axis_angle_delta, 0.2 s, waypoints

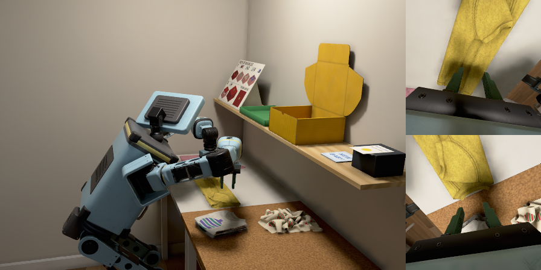R 471 -148 918, -3 -1 -100, 98 -22 -3, 44. L 450 88 913, 3 0 -100, -98 -22 -3, 44. Base. Camera -94 -1825 1636, 24 94 -25, 97 -25 1

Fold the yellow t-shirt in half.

right position: 1.3 -0.1 -0.1; rotation: 0.02 0.07 -1.00 7.0
left position: -0.5 -1.1 -0.1; rotation: -0.04 -0.14 0.99 7.1
